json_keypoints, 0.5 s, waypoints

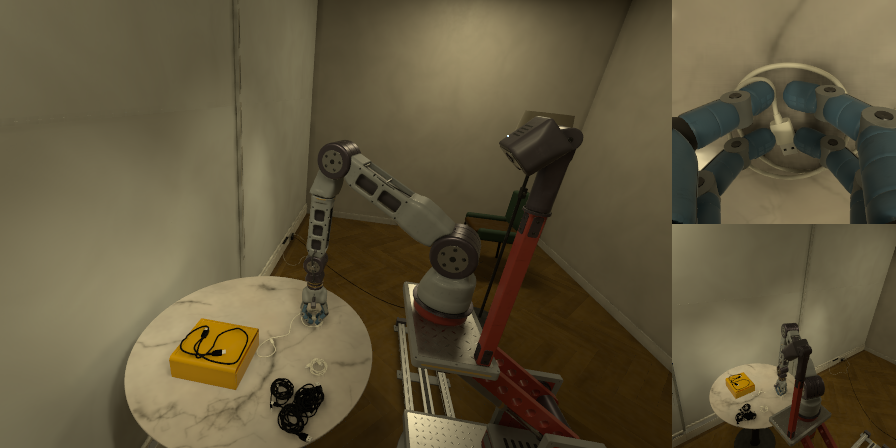R 633 -144 14, -3 -1 -100, 99 15 -3, 5, tips 18 -13 144, 18 8 143, -18 14 145, -18 -14 145. Base. Camera 499 826 835, 8 -92 -39, -99 -13 9
{"arm": {"points": [636.7, -143.3, 133.5, 620.4, -146.0, 14.0, 645.1, -142.2, 13.1], "thumb": [18.3, -13.4, 144.1], "index": [18.4, 7.6, 142.6], "middle": [-18.4, 14.1, 144.8], "ring": [-18.4, -14.3, 145.1]}, "base": [0.0, 0.0, 0.000]}

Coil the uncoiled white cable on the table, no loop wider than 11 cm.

{"arm": {"points": [634.4, -142.2, 153.0, 611.1, -147.3, 33.4, 653.9, -140.9, 32.6], "thumb": [18.3, -19.0, 147.1], "index": [18.4, 20.3, 146.5], "middle": [-18.4, 22.6, 148.1], "ring": [-18.4, -19.4, 147.0]}, "base": [0.0, 0.2, 0.000]}
